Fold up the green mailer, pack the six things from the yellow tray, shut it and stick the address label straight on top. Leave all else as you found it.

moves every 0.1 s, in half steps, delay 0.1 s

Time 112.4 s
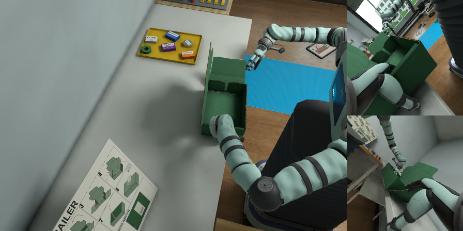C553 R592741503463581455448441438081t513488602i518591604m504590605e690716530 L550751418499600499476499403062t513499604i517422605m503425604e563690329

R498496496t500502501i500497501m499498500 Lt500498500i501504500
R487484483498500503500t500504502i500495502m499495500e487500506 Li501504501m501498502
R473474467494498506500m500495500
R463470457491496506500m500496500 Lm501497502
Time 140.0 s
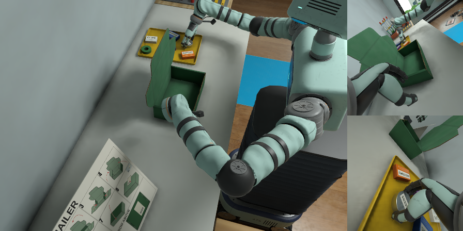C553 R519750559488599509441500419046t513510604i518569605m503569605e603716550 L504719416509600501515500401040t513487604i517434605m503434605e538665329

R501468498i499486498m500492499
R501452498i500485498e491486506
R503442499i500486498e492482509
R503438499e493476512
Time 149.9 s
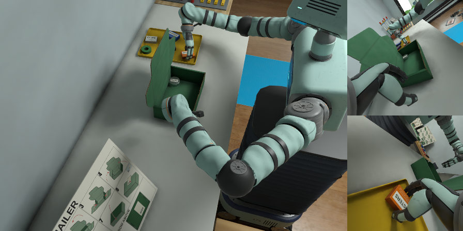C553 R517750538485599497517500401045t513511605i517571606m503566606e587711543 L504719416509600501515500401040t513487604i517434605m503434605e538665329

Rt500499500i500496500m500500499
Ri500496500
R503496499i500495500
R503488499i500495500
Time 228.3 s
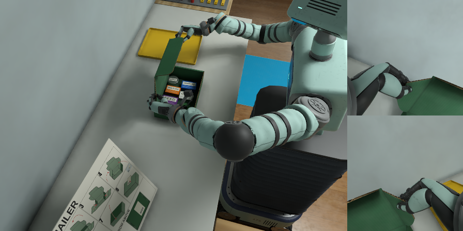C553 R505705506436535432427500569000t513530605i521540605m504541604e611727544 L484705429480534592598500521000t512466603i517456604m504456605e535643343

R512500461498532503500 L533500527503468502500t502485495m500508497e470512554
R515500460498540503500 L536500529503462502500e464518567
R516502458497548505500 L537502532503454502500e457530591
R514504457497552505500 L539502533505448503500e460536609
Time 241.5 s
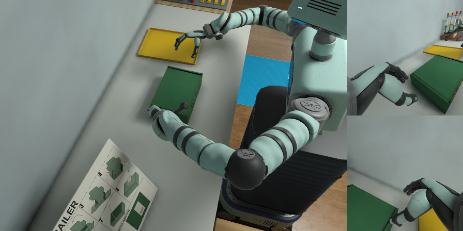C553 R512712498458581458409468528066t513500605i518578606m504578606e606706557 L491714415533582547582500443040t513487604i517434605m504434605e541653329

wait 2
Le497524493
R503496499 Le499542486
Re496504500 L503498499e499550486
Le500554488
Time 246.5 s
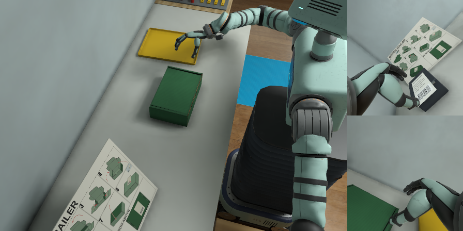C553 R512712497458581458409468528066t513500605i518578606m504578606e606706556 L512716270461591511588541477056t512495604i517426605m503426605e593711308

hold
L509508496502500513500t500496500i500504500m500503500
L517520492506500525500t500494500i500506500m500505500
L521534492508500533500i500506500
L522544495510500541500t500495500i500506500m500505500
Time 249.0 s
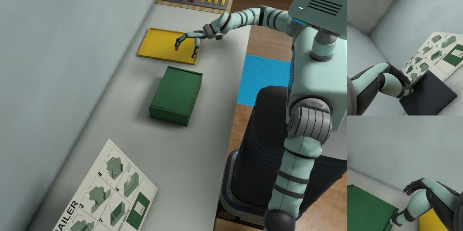C553 R512712497458581458409468528066t513500605i518578606m504578606e606706556 L505735271416550523548587487002t513469605i517454605m504455606e581726321

Lt501489496i500506497m500507497
Lt502483493i499510495m500510496
Lt502480491i499511494m501510495
L503498499t502481492i499511495
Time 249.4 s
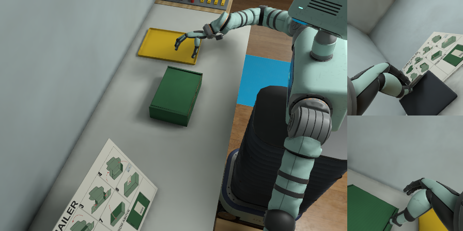C553 R512712498458581458409468528066t513500605i518578606m504578606e606706556 L505735272416550523548587487000t513467604i518456605m503455606e581726321

L508496498m501510494
L515490498t502483493
L521478496t502484493
L525468494m502510495
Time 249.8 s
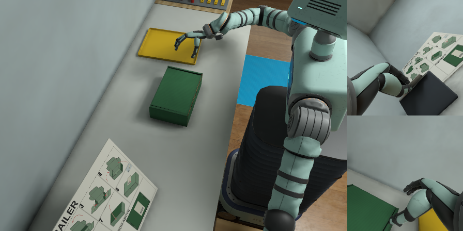C553 R512712498459581458409468528066t513500605i518578606m504578606e606706556 L505734272416550523548587487000t512465604i517456604m502456606e581726321

L524460496
L515456498
L510452499m501506497e503498499
L509446501
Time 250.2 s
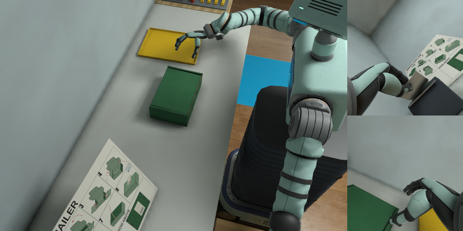C553 R513712497458581458410468528066t513500605i518578606m504578606e606706556 L510727270416550523548587487000t513465604i517456604m504458605e585727320

L509442501
L510440499
L510448499
L509460501
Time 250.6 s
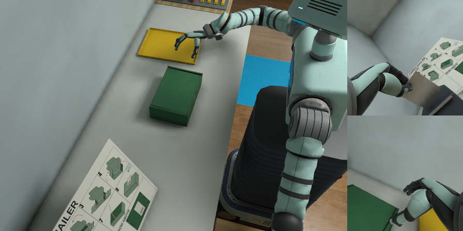C553 R512712497458581458409468528066t513500605i518578606m504578606e606706556 L511715270417550523549586487000t514465604i517456604m504458605e586726319

L504476500
hold
hold
hold
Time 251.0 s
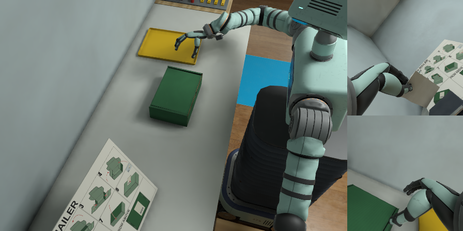C553 R512712497458581458409468528066t513500605i518578606m504578606e606706556 L512710270417550523548587487000t514465604i517456604m504458605e587725318

hold
Le521496492
Le546488481
Le553480478
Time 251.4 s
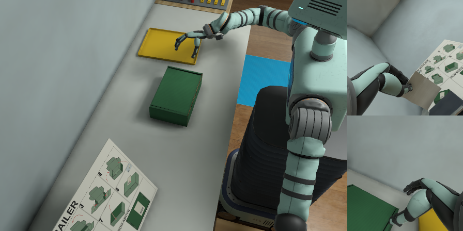C553 R512712497459581458409468528066t513500605i518578606m504578606e606706556 L512710270416550523548587487000t514465604i517456604m504458605e589724317

Ri500499500m500498500 L504494505e547478480
Rt500506500i500494500m500493500 L500496523e538498495
Rt500510500i500489500m500488500 L495496546499500502500
Ri500490500 L492492570
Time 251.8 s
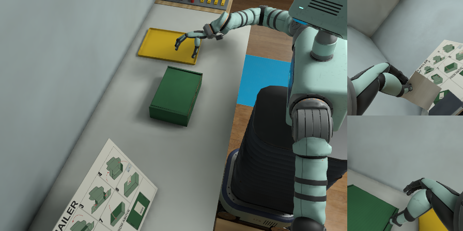C553 R512712497458581458409468528063t513501605i518577606m504576606e606706556 L512710271417550523549586487000t514465604i517456605m504458605e600721314

Rt500509500i500497500m500495500 L491490588499502502500t500484493i500512494
Rt500502500i500497500m500497500 L490492594498502503500
Rt500502500 L490492594498502503500
Rt500501499m500498499 L489492596i498510495
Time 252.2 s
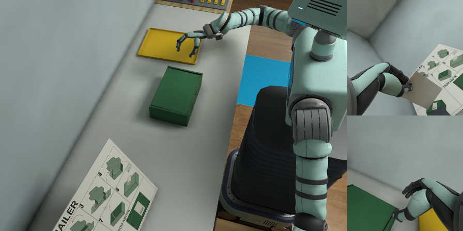C553 R512712498458581458409468528044t513511605i518568606m504567606e606706556 L509709289416550522548587486000t514465604i518457604m505458605e605730321

Rt500514498i500490499m500495499 L489492596499504502500
Rt500500499i500499500m500500499 L489492596498504503500
Rt500499500m500501500 L489492596
L489490596500502504500i500512495
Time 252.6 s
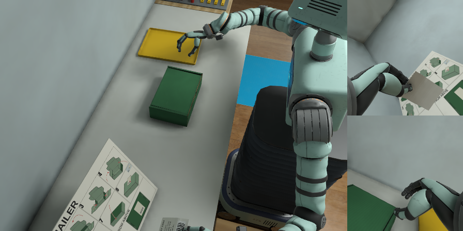C553 R512712498458581458409468528034t513517604i518562605m504564605e606706556 L506708312416549522546587484000t513465604i516456604m505458605e610737330

L490490594
L490492594499502502500
L490492594499504502500
L491492595
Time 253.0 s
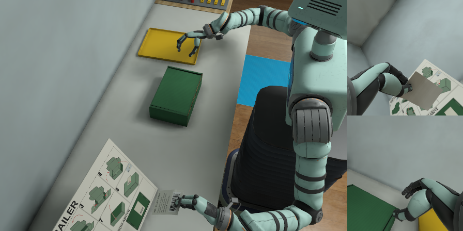C553 R512712498458581458409468528040t513513604i518565606m504565605e606706556 L503707334415548522545588483000t513465604i516456605m505458605e610741336

L492494594499502502500e485522540
L494494590498502503500e481526551
L496496591e482524550
L499496591497502501500
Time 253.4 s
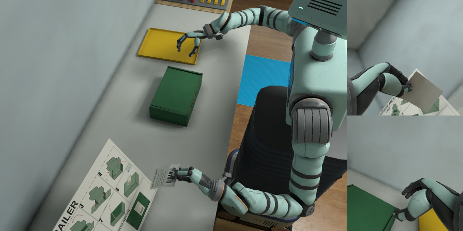C553 R512712498458581458409468528040t513513604i518565606m504565605e606706556 L500706354414546523543589482000t513465604i516456605m505458605e607746347

L502496590497502501500e486518546
L503498588499502502500e494510534
L504500586499502502500e495508527
L506500586499502502500e495508527
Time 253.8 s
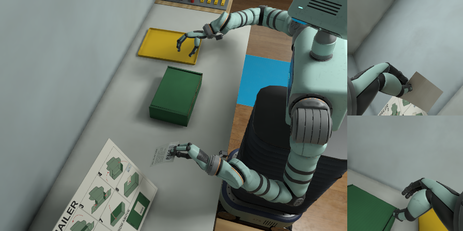C553 R512712498458581458409468528040t513513604i518565606m504565605e606706556 L500706374414546522542589480000t513465604i516456605m505458605e605750356

L509500585499502502500e496508530
L509502585e495506532
L509502585499502502500e492506533
L509502585498504503500e492506533
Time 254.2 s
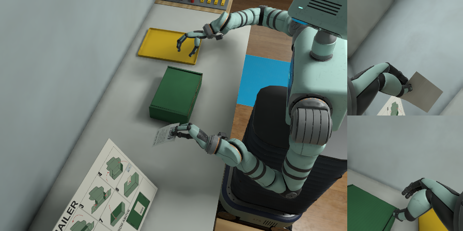C553 R512712498458581458409468528040t513513604i518565606m504565605e606706556 L501707391414545522541589480000t513465604i516456605m505458605e605751362

L508502584e489504533
L508502584497502501500e486502534
L509502585497502501500e486502534
L510502583499502502500e485502533
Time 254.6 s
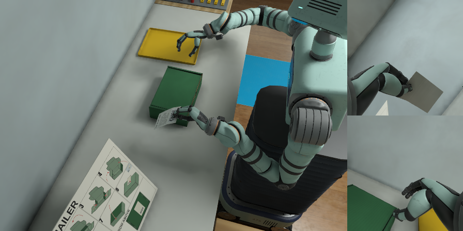C553 R512712498458580458410468528040t513513604i518565606m504565605e606706556 L502708410413544523539589478000t513465604i516456605m505458605e603752371

L510502583499502502500e483500532
R498498499507486500500 L508502584e477500530
R495500497517470499500 L508502584499502502500e474498531
R490502497524460496500 L509502582498502503500e471498529
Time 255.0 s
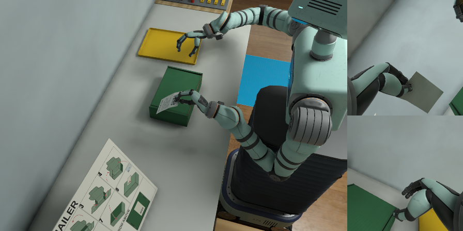C553 R512712498460581458408468523040t513513604i518565606m504565605e606705557 L504708430413543523538589477000t513465604i516456605m505458605e600752379

R490502497526454495500 L510500583e465496528
R490502497526452495500 L508502584497502501500e457494525
R490502497526452495500 L509502582e452492522
R489502495528452496500 L510512572499502502500e457494514
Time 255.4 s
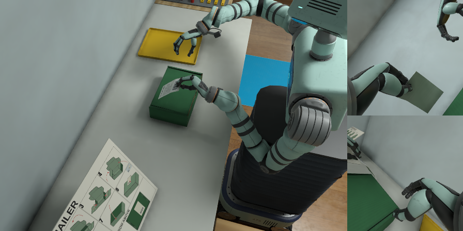C553 R510714498476590464406470486040t513513604i518565606m504565605e602694559 L505709449412542523537590475000t513465604i516456605m505458605e593751385

R490502494528452496500 L510524557e463496503
R490504494526450495500 L510534530e475498487
R491502495526450495500 L511540505500502500500t501485493i500513493e487502471
R494502491528452496500 L515538495e491502464
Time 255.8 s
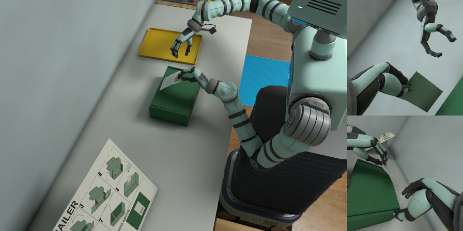C553 R508716498492597479420481443040t513513604i518565606m504565605e591688555 L508716462412541523536590474000t513465604i516456605m505458605e586750384

R494504491528454496500 L519534493i499511494e490502466
R494502494524462496500 L517530492t500483492i496503498m499508496e489500468
R495500497516472496500 L516528493e487498471
R497500498510482499500 L513526494t502483493i499508496m500507496e485498475
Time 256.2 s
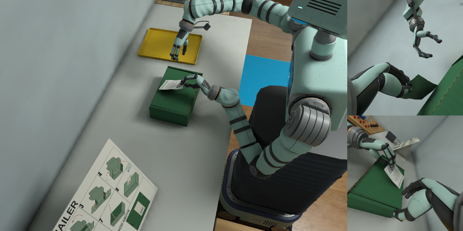C553 R507717497499600495440495420040t513513604i518565606m504565605e583687551 L511723461412541524535590474000t512466604i518458604m504457605e584751379

R499500497507490500500 L513524494i499511495m501505498e493500481
L509514496
L504504498
Lt503484493m501506496
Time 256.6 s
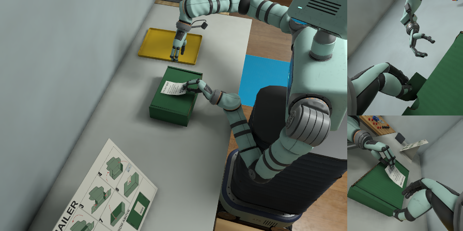C553 R506718497500600500447500415040t513513604i518565606m504565605e580686549 L513728460412541523535590474000t512465604i517457604m503457606e583751375

hold
hold
hold
R502496497 Li500511495m500507497
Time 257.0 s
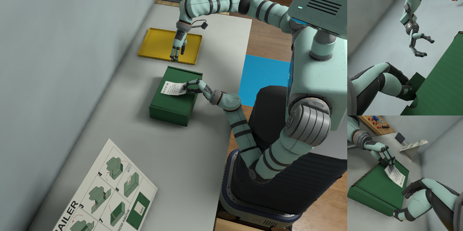C553 R506718497500600500447500415040t513513604i518565606m504565605e581686549 L513729460412541523535590474000t512465604i517457604m504457605e583751375

L500496496
hold
Li498509496m500508496
hold
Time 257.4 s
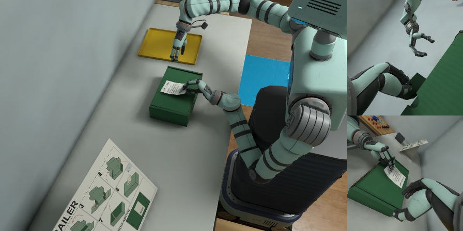C553 R506718497500600500447500415040t513513604i518565606m504565605e580686549 L513729460412542524535590474000t513465604i519457604m504457606e583751375

hold
R494500482500498500500 L503496499503498499500
R488504465 L504496500505496499500
R485508458500498500500 L506498501508494498500
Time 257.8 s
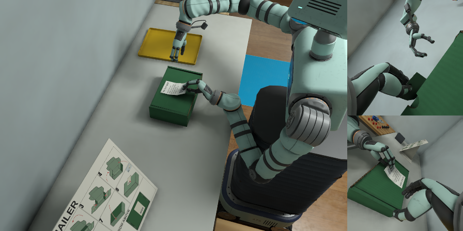C553 R505718496500600500448500415040t513513604i518565606m504565605e579686548 L513728460412542523536590475000t513465604i518457604m505457606e583751375

R486508457500496500500 L506498501509494496500
R488506462 L506496501508494498500
R489504468499498502500 L506496501505496499500
R495502481 L504496500504498498500
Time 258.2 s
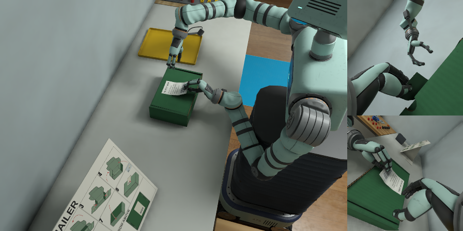C553 R502720487501600500449500414040t513513604i518565606m504565605e574687543 L514728460412542522538591482000t513465604i518457604m505457606e586751378

R500500493
Lt503484493i499510495m499508495
hold
R500498496 L502498497
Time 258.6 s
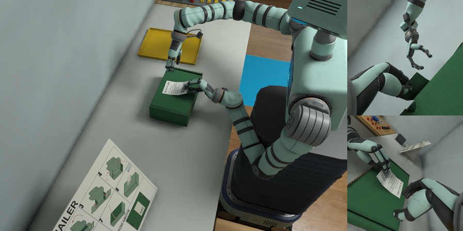C553 R501721485500600499450500413040t513513604i518565606m504565605e573688541 L514728461412542522540590484000t513465604i518457604m504458606e587751379

R494502480502498501500 L502498497500502500500t504484493m501505497
R486506461502496501500 L502498497500506500500
R481510446500496500500 L500496496
R477512437500496500500 L500496496502504501500
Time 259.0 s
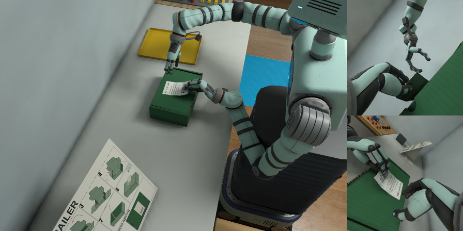C553 R499722481500600500451500413040t513513604i518565606m504565605e570689538 L514729460413543524539590483000t513465604i518457604m503458605e587751378

R478516440500494500500
R482520449
R489526468501498503500
R499530486
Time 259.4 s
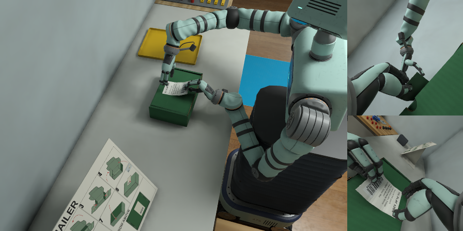C553 R494727467501600500455500411040t513513604i518565606m504565605e563692527 L514728460413542525539591483000t513465604i518457604m503458605e587751377

R502528497
R503522499500500500500
R503512499
hold
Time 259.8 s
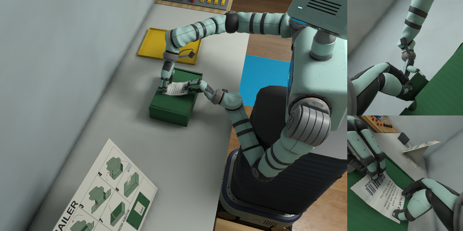C553 R493732466500600500455500411040t513513604i518565606m504565605e564694526 L514728460413542525539591483000t513465604i518457604m503458605e586751377

hold
Lt501492497i499505498m500503498
Lt499500500i500501500m500501500
Lt500501500i500499500m500499500
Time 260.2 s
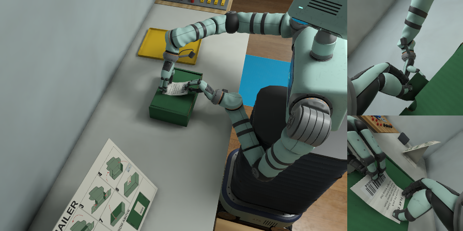C553 R494732466500600500455500411040t513513604i518565605m504565605e564694526 L514728460413542525539591483000t513465604i518457604m503457605e586751377

Ri500501499 Lt500502500i500498500m500498500
L499498497t500502500i500497500m500497500
Lt500503500i500497500m500497500
Rt500501501 Lt500507500i500494500m500492500
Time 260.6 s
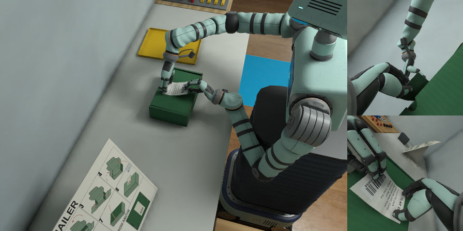C553 R494732466500600500455500411040t513513604i518566605m504565605e563694526 L514728460413542525539591483000t513467604i518455604m503456605e586751377

Ri500500501 Lt499508500i500495501
Lt499508500i500496501
Rm500501501 Lt498507500i500498501
Li500499500
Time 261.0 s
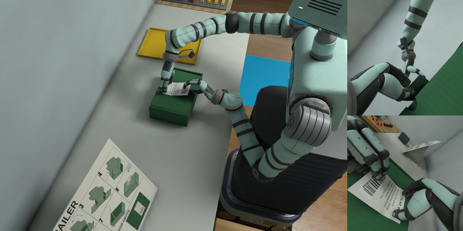C553 R494732466500600500455500411040t513513605i518566605m504566605e563694526 L514729460413542525539591483013t514474604i518449605m503448605e586751377

hold
Lt498501500
Lt498499500
Rt500500499 Lt498498501
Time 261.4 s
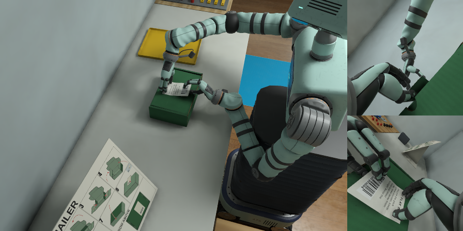C553 R494732466500600500455500411040t513513605i518566605m504565605e563694526 L514728460413542525539591483018t513478604i518448605m503448605e586751377

L507498497
L515500495t498498500
Ri500499500 L521500492t499498500
R502506501m499502501 L527498491t500497499
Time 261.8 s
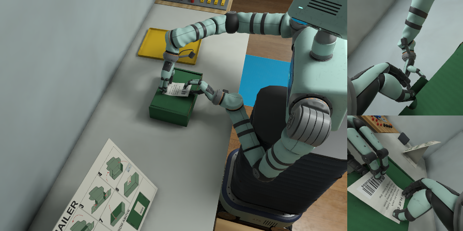C553 R494732466500600499455499411040t513513604i518566605m504565605e564694526 L516729459413542525539591483016t511477605i518448605m503448605e588752376

L531496488t501498500
L536490482
R504506500m499503501 L536486468t501499500e520500468
R514506497 L529484448
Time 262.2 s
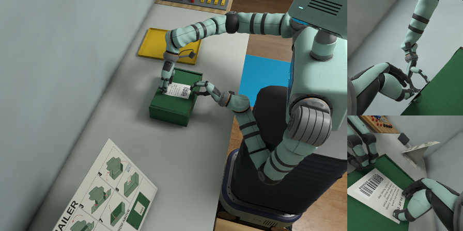C553 R494732466500600499455499411040t513513604i518566605m503565605e564694526 L522728457413542525539590483014t512474605i518448605m503448605e593752373

R522504495 L509482431
R525504494t501500501i501500500 L483482420
R522504495m501502502 L466484417
R522502495 L461484418e482480429
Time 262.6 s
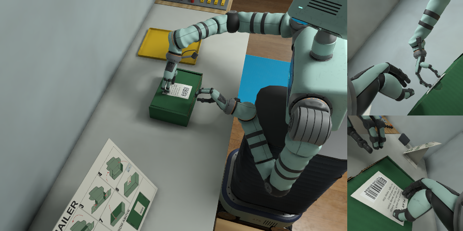C553 R497732465499600499455499411040t513513604i517565605m502567605e565695528 L524725443413542526539590482014t512474605i518448605m503448605e596751360

R526502492m502501502 L466486428e483478436
R529504492 L474488447
R530504493 L485492467
R530504493t501500499m501500500
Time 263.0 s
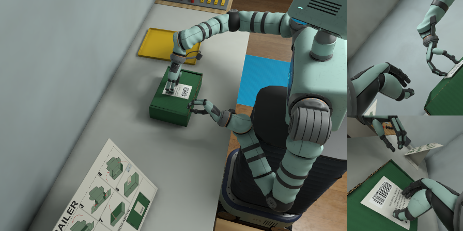C553 R501732464499600500455500411041t512513605i518566605m503567606e567695531 L517722427413542526539590483014t512474605i518448605m503448605e593746346

R532504494 L501496498
R532504494m501499500
R530502493m501499500
R531502491
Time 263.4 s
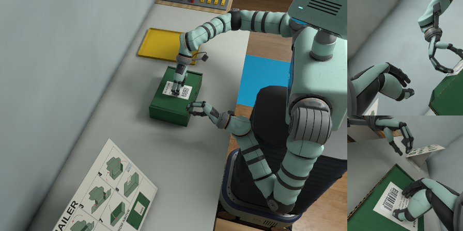C553 R507733462499600500455499411040t513513604i518566605m504567606e569696534 L516722425413542525539591483014t512474605i518448605m503448605e593746345

R531502491t500500501
R530502493
R525502494
Rm500501500
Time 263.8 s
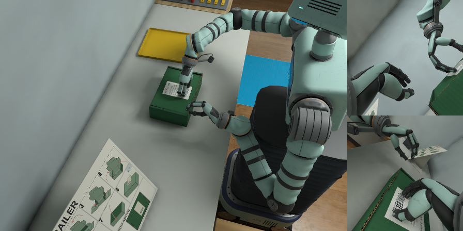C553 R514733460499600500455500411040t513513605i518566605m504566605e571696536 L516722425413542525539591483014t512474605i518448605m503448605e593746345

R506488501
R502464504m499501500
R503448523500502500500m499500500
R509446555500506500500
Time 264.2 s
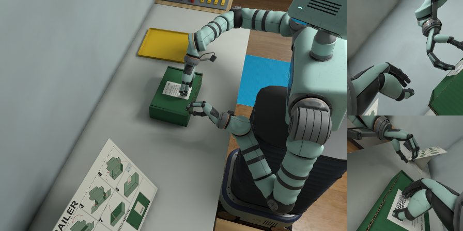C553 R514730460500600500455500411040t513513605i518566605m504566605e571694537 L516722426413542525539591483014t512474605i518448605m503448605e593746345

R516452582500508500500
R519460596500510500500 L502498501
R520466601501510498500
R519466603501510498500
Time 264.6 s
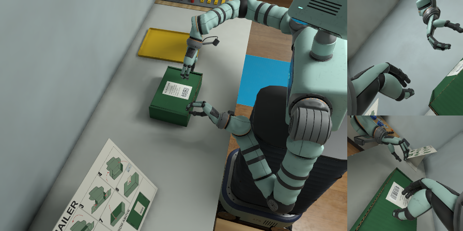C553 R517720476499600500450499414040t513513605i518566605m503566605e579687547 L516722425413542525539591483014t512474605i518448605m503448605e593746345

R517466599501510498500
R518466597501510498500
R516470585500510500500
R512478561500508500500
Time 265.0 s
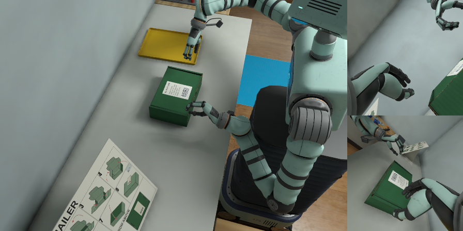C553 R521712501500600500442500418040t513513605i518566605m503566605e595680559 L516722426413542525539591483014t512474605i518448605m503448605e593746345

R508486537
hold
hold
hold
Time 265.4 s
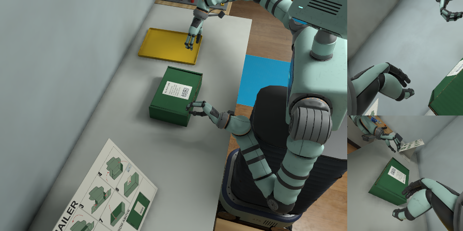C553 R522710508499600500440500420040t513513605i518566605m503566605e598679560 L516722426413542525539591483014t512474605i518448605m503448605e593746345

R504490505t500495500i499505500m500505500 L493488489t500506500i500494500m500494500
R505484510t500489500i499511500m500510500 L483478478t500511500i500488500m500489500
R508478517t500484500i500516500m500515500 L473468467t500516500i500484500m500484500
R510474522t500483499i500515500m500516500 L464462459t500518500i499482500m500482500
